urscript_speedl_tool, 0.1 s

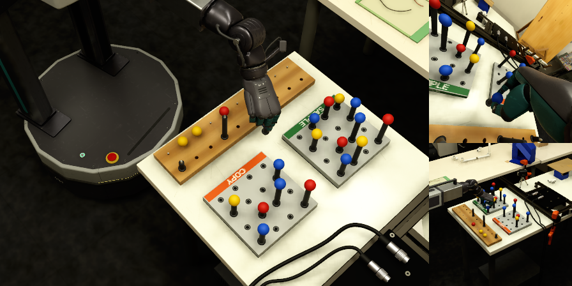R 116 1127 764, 0 100 1, 35 1 -94, 4, tips 16 30 122, 15 66 123, 7 33 70, -8 29 64, -17 31 56. Base. Camera 1239, -1 85 53, 100 1 0

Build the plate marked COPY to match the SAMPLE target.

speedl(in_tool([-0.181, 0.151, 0.018, 0.00, 0.00, 0.00]), a=5)
rq_move(255)
set_thumb([0.000, 0.000, 0.000])
set_index([0.000, 0.000, 0.000])
set_middle([0.000, 0.000, 0.000])
set_ring([0.000, 0.000, 0.000])
set_little([0.000, 0.000, 0.000])
set_base([0.000, 0.000, 0.00])
